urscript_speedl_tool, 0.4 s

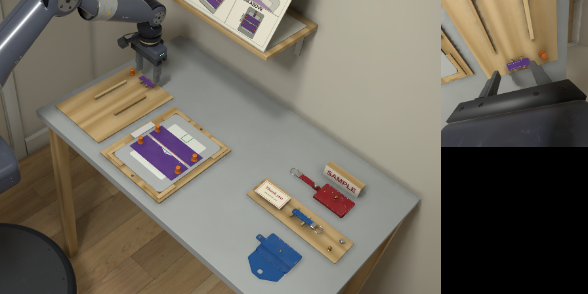R -77 1159 1376, 0 100 0, -72 1 69, 66. Base. Camera 1212, 9 73 68, 99 -13 0

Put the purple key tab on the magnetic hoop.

speedl(in_tool([-0.008, 0.016, 0.026, 0.00, 0.00, -0.03]), a=5)
rq_move(102)
set_base([0.000, 0.000, 0.000])
